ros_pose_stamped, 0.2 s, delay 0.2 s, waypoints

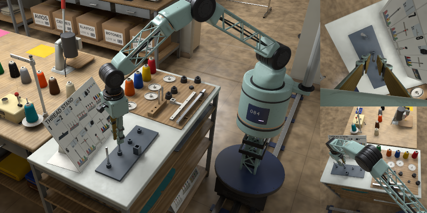R 842 -495 126, -1 0 -100, -47 -88 0, 28. Camera 1784 256 1155, -71 -40 -58, -48 88 0
pose: {position: {x: 0.8415, y: -0.4954, z: 0.1261}, orientation: {x: -0.970, y: 0.244, z: 0.004, w: 0.000}}
gripper: {position: 0.0276}

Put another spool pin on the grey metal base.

pose: {position: {x: 0.8141, y: -0.4969, z: 0.1895}, orientation: {x: -0.970, y: 0.241, z: 0.002, w: 0.001}}
